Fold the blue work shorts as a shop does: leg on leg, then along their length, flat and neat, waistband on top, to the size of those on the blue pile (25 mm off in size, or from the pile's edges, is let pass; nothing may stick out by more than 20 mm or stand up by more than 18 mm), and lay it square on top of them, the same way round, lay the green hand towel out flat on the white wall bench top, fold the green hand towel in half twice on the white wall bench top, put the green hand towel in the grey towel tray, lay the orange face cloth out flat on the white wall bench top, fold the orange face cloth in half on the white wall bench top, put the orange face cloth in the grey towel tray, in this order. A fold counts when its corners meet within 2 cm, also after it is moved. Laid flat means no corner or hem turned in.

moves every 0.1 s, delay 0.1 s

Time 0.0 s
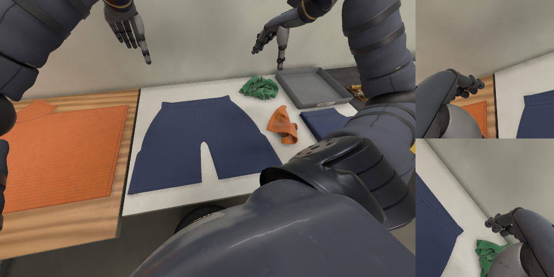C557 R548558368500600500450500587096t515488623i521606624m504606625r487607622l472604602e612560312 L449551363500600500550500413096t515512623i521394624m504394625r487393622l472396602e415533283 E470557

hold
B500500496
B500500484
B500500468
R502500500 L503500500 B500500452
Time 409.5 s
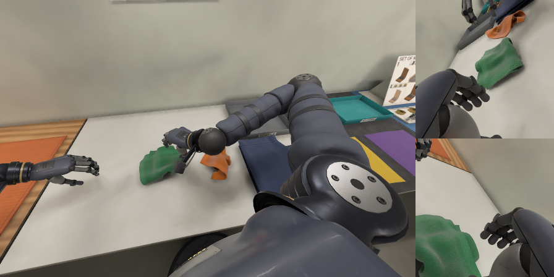C549 R470606331471594519422465552055t515512624i521581625m504582625r488582622l472585610e577553342 L387620307526595516418531452050t515486625i521421626m504420626r488420622l472418610e372573216 E466549

R524488516503485507500t500498500i500502500m500502500r500502500l501501500
R524489516502485507500t500499500i500501500m500501500r500501500
R524491515502486506500t500498500i500502500m500502500r500502500l500502500
R523493515502487506500r500501500
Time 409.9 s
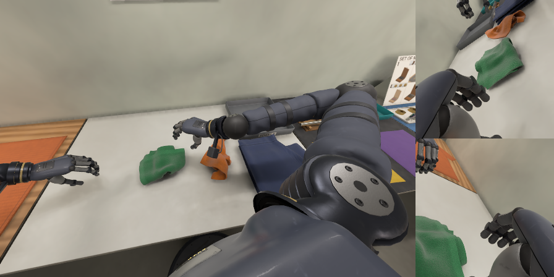C549 R480601337459590515416456532058t515510624i521583625m504583625r488584622l473586609e599552327 L387620307526595516418531452050t515486625i521421626m504420626r488420622l472418610e372574216 E466549

R519494513502490506500
R510496507501495504500
R502499502501498501500
hold
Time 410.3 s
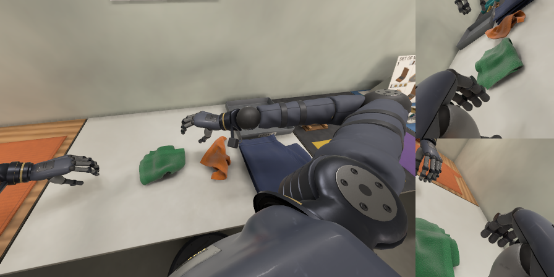C549 R485599341452587512416451523060t515509624i521584625m504584625r488585622l473587609e606552320 L387620307526595516418531452050t515486625i521421626m504420626r488420622l472418610e372573216 E466549

hold
E505500
E526502
E558505
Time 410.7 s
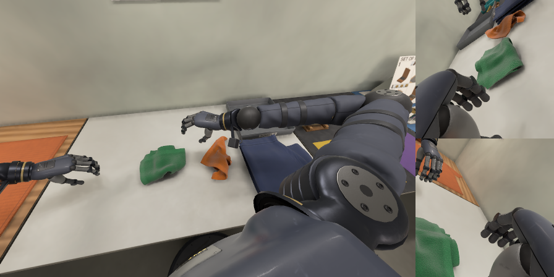C549 R488599341453587514417451526060t515509624i521584625m504584625r488585622l473587609e608552317 L390620310527595515416531455050t515486625i521421626m504420626r488420622l472418610e372573220 E467549

E589507
E607509
E604509
E582507
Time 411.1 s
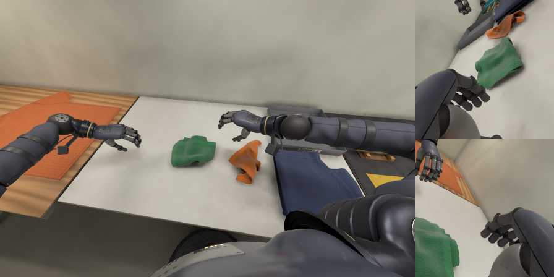C551 R532598337462587531433451556060t515509624i521584625m504584625r488585622l473587609e634551268 L430620348530595503405531491050t515486625i521421626m504420626r488420622l472418610e378573271 E490551

hold
hold
hold
hold
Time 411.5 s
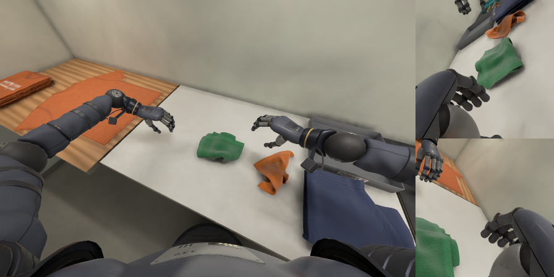C551 R549598331468587537444451566060t515509624i521584625m504584625r488585622l473587609e638551246 L450619358531595498405531507050t515486625i521421626m504420626r488420622l472418610e386572291 E500552

hold
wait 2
L512501500500502502500r500501500
L524503501500503503500t500499500i500501500m500501500
L530503501500504503500
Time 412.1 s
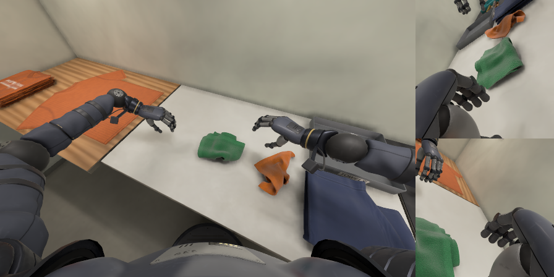C551 R550598331468587537444451566060t515509624i521584625m504584625r488585622l473587609e638551246 L454620358529596498405529509050t515486625i521421626m504420626r488420622l472418610e389573294 E500552

L529503501501504503500l500501500
L528503500501505503500
L528504500501505503500m500501500r500501500e516496514
L528505500501505504500t500499500i500501500e517496514
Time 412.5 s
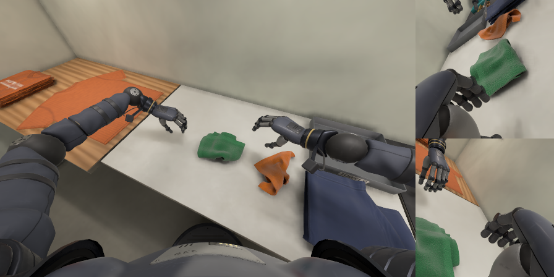C551 R550598331468587537444451566060t515509624i521584625m504584625r488585622l473587609e638551246 L466621358524597496404525516048t515485625i521421626m504421626r488421622l472419610e396573299 E500552

L528505500501505504500l500501500
L529505499500505504500m500501500r500501500
L528506499501506505500t500499500r500501500
L527508499501506505500i500501500
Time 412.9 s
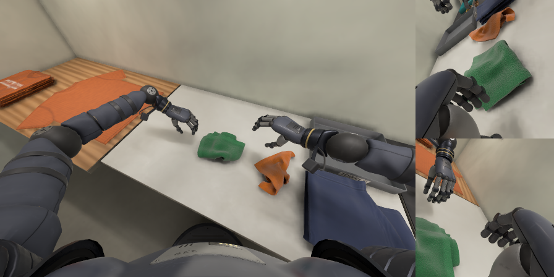C551 R550598330468587537444451567060t515509624i521584625m504584625r488585622l473587609e638551245 L478623358518598496405519523047t515484625i521422626m504422626r488422622l472420610e405573305 E500552

L525511498501506504500
L522515495
L518518492500501501500
L511522492e506508500
